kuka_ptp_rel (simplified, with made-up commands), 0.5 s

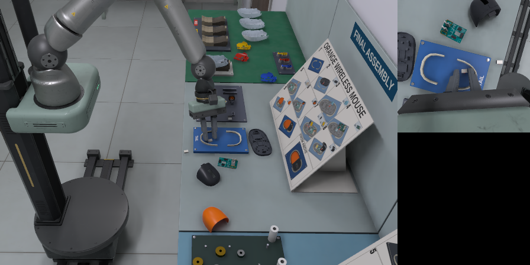R joints -22 45 -36 110 11 23 57, 553 -132 829, 12 -35 -93, -94 -33 0, 20. Torso joints 497. Base. Camera 494 -1045 1648, 2 75 -66, 100 0 2

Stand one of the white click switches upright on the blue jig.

PTP_REL {A1 -0.20, A2 0.45, A3 -0.06, A4 -0.05, A5 0.30, A6 -0.10, A7 0.53}
GRIP(10.0)
